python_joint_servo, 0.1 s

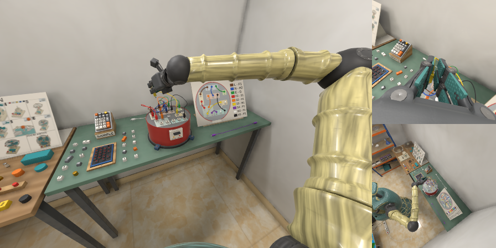R joints 133 47 71 123 -116 -51 70, 740 -61 308, 82 34 -46, 39 -92 0, 10. Torso joints 387. Base. Head -18 34. Camera 135 -27 494, 79 -26 -56, -31 -95 0
arm.servo_j([2.314, 0.827, 1.241, 2.146, -2.029, -0.890, 1.224])
arm.gripper.move(0.010)
torso.move(0.387)
base.move(0.000, 0.000, 0.000)
head.move(-0.313, 0.593)

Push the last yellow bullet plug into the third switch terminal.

arm.servo_j([2.273, 0.893, 1.235, 2.296, -2.197, -0.928, 1.359])
arm.gripper.move(0.009)
